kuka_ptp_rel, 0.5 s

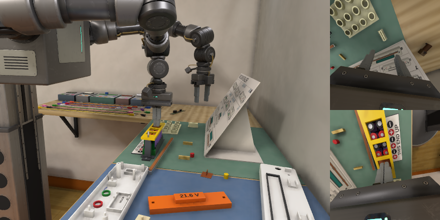R joints 97 -6 -112 98 -66 4 111, 435 24 85, 0 0 -100, -99 13 0, 0. L joints 102 22 -118 71 -71 18 90, 628 260 142, 0 0 -100, 76 66 0, 55. Torso joints 763. Camera 498 -830 337, -4 97 -23, 100 5 3

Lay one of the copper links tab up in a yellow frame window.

R: PTP_REL {A1 -0.05, A2 0.00, A3 0.01, A4 -0.03, A5 0.05, A6 -0.06, A7 -0.03}
R: GRIP(13.3)
L: PTP_REL {A1 0.02, A2 0.03, A3 0.01, A4 0.06, A5 0.00, A6 -0.02, A7 0.02}
